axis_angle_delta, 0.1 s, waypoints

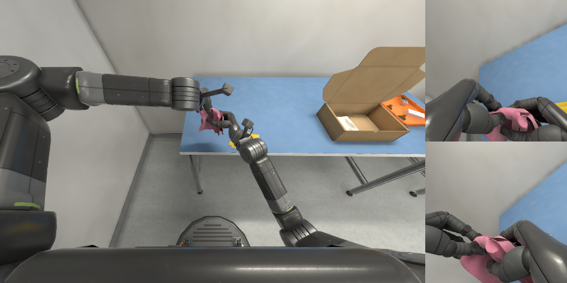R 507 9 969, 36 92 -15, 93 -37 0, 11, tips 15 33 124, 21 59 125, 4 60 125, -13 59 122, -28 61 109. L 509 14 1005, 16 -22 -96, -99 -5 -15, 0, tips 17 -40 125, 23 -53 127, 8 -51 126, -12 -47 122, -28 -48 109. Base. Head 0 52. Camera 84 0 1382, 59 0 -81, 0 -100 0

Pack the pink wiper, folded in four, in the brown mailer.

right position: 0.0 0.0 0.1; rotation: -0.03 -0.06 1.00 0.4; gripper: 0.0; thumb: 0.4 3.0 -1.4; index: -0.1 -1.8 -0.7; middle: 0.1 -0.7 -0.3; ring: 0.0 -0.5 0.0; little: 0.0 -0.6 0.0
left position: 0.0 0.0 -0.1; rotation: -1.00 -0.05 -0.02 0.4; thumb: 0.4 -4.4 -2.7; index: -0.5 2.8 -1.4; middle: -0.4 1.4 -0.7; ring: 0.0 -0.1 0.0; little: 0.0 -0.1 0.0
base: 0.0 0.0 0.0
head: 0.0 -0.5
